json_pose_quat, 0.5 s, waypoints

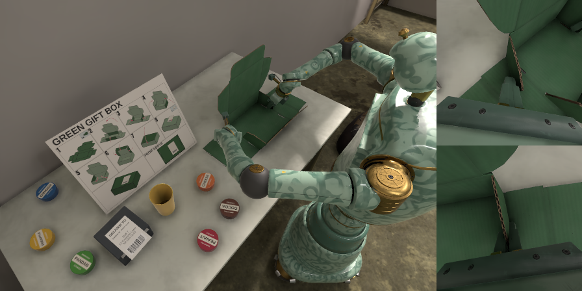R 516 -238 919, 37 -6 -93, -15 -99 0, 3. L 596 51 938, 30 -60 -74, -92 -39 -5, 0. Base. Camera 243 724 1835, 32 -53 -79, -86 -50 -1
{"right": {"position": [0.516, -0.238, 0.919], "rotation": [0.015, 0.979, -0.075, 0.188], "gripper": 0.003}, "left": {"position": [0.596, 0.051, 0.938], "rotation": [0.176, 0.775, -0.522, 0.311], "gripper": 0.000}, "base": [0.000, 0.000, 0.000]}

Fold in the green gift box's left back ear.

{"right": {"position": [0.515, -0.239, 0.910], "rotation": [0.014, 0.981, -0.070, 0.182], "gripper": 0.000}, "left": {"position": [0.568, -0.009, 0.937], "rotation": [0.134, 0.853, -0.401, 0.308]}}
